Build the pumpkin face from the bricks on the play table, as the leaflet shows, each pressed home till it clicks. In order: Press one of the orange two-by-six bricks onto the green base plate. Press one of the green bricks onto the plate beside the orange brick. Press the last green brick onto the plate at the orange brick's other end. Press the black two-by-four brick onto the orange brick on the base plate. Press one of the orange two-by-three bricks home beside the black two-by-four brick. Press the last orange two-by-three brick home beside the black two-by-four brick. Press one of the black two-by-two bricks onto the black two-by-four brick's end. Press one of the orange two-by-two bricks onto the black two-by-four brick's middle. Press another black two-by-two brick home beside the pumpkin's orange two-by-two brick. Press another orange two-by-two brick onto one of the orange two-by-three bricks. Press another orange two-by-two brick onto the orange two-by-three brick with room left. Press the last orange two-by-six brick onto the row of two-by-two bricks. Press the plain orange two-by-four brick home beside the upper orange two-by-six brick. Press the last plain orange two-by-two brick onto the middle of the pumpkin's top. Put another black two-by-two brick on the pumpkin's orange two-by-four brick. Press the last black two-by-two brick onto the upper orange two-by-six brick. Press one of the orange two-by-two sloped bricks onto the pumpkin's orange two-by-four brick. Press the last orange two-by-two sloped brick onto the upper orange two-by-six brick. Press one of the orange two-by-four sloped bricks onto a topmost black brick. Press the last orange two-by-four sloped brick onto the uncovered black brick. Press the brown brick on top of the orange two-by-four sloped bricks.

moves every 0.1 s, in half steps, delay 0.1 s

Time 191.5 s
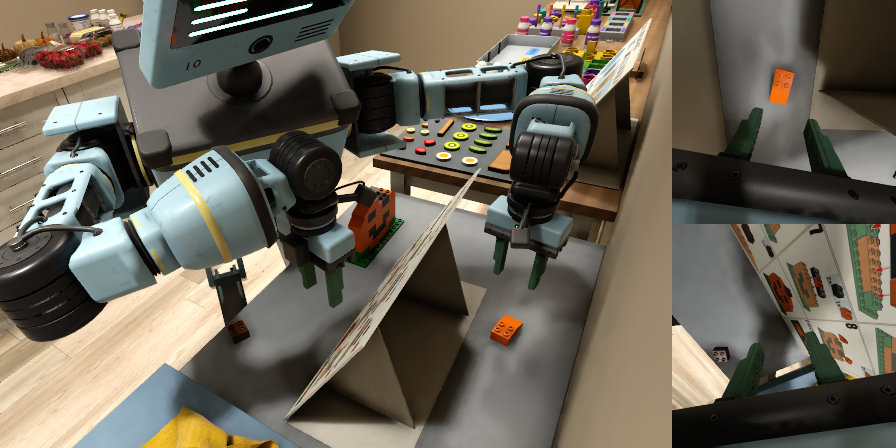C535 R483620373500600500568500427048e415576339 L564637388500600501425499566048e593579459

L502562500498498500500e500510498
L498540500e500502498
L498516500e500504500
L500504500
hold
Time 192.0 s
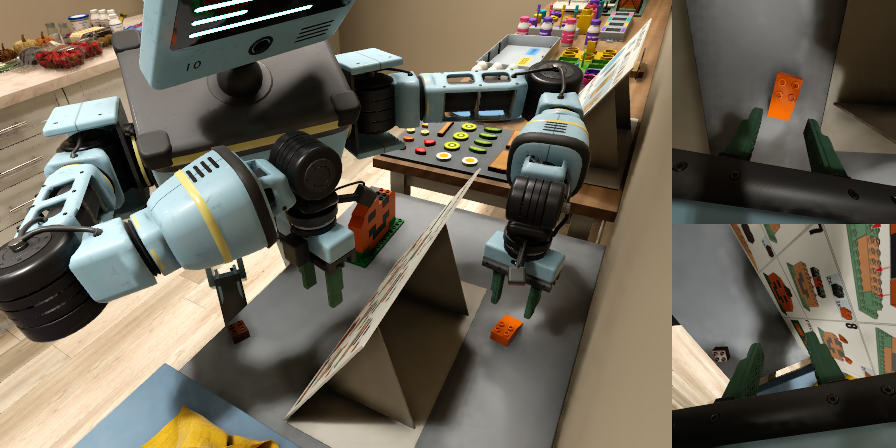C535 R483620373500600500568500427048e416576339 L564649388500600500424500565048e593581458

L500500500
L498504500
L497526493500504500500
L496548489500506500500
L494552489
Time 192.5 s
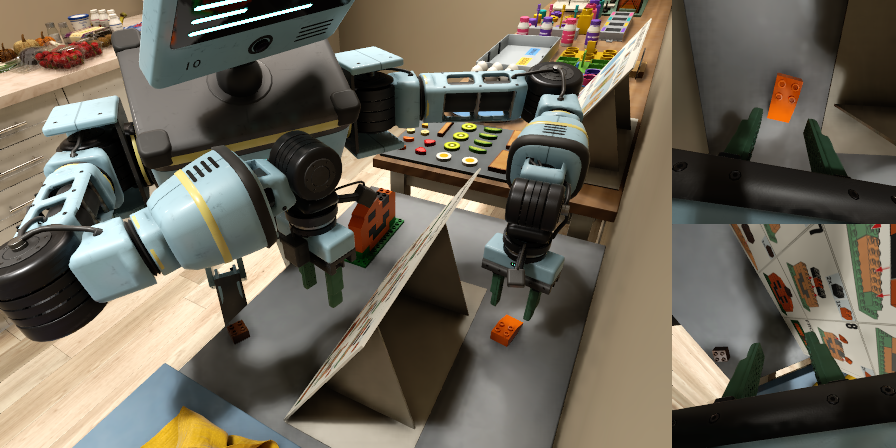C535 R483620373500600500568500427048e416576339 L564652387500600500425500566048e593583456

L494544489500502500460
L495526493500500500460
L500510498500500500460
L500500500500500500466
R499500496 L500496500
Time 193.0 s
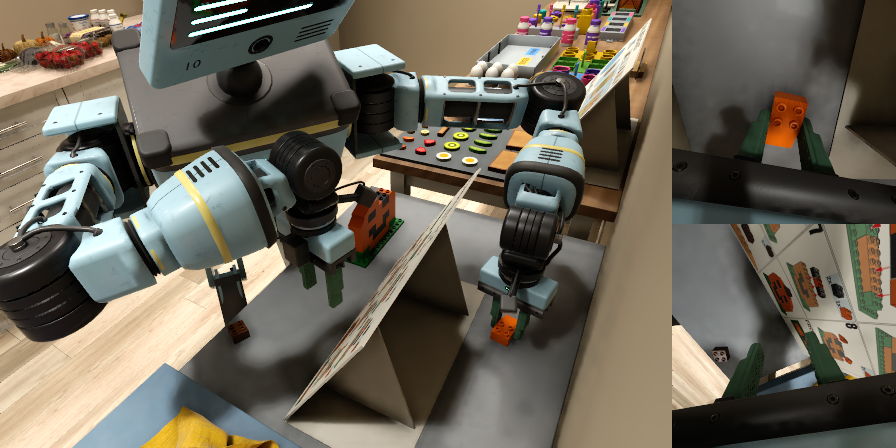C535 R483620373500600500568500427048e416576339 L563660385500600500426500567031e593585453

R487500478 L500478500
R471500453 L500454500
R454500428 L494422499e501468506
R449500413 L490396498
R457500427 L490380500
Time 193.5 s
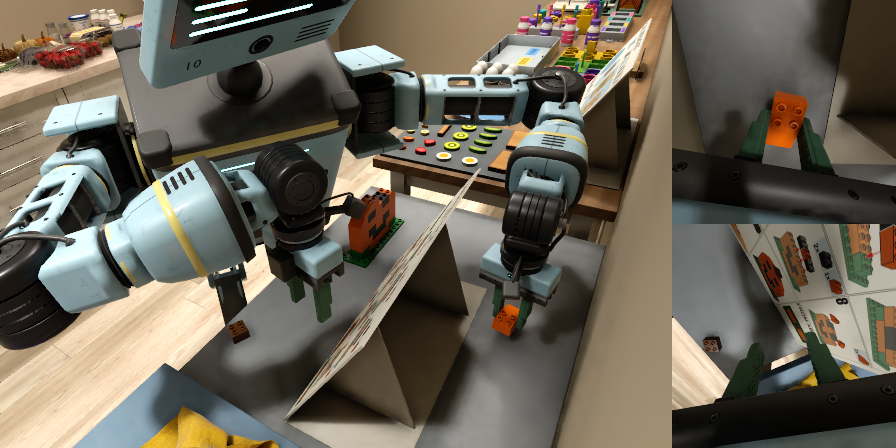C535 R476620361500600500568500427048e403577336 L562648385500600500426500567031e593580455

R471500451 L490374502
R485498478 L490372500
L488374500e494458487
R500500500 L484374502e492452485
L475376504e491450482
